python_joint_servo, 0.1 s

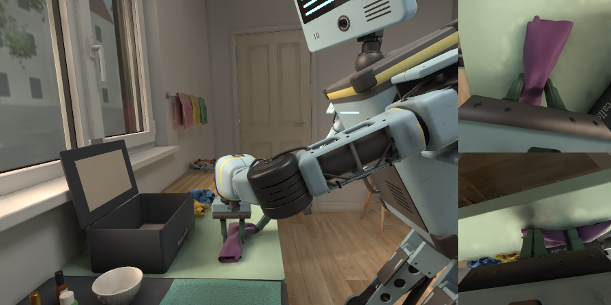R joints 52 22 -66 125 -3 -100 67, 417 -63 27, 62 0 -79, -1 100 0, 2. L joints 94 14 -86 84 69 -86 -19, 497 22 18, 0 0 -100, 100 0 0, 41. Torso joints 409. Base. Camera 390 794 389, 14 -98 -14, -99 -13 -5
right.servo_j([0.908, 0.375, -1.155, 2.179, -0.051, -1.748, 1.166])
right.gripper.move(0.002)
left.servo_j([1.639, 0.237, -1.504, 1.467, 1.198, -1.506, -0.337])
left.gripper.move(0.041)
torso.move(0.409)
base.move(0.000, 0.000, 0.000)

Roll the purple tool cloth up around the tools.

right.gripper.move(0.005)
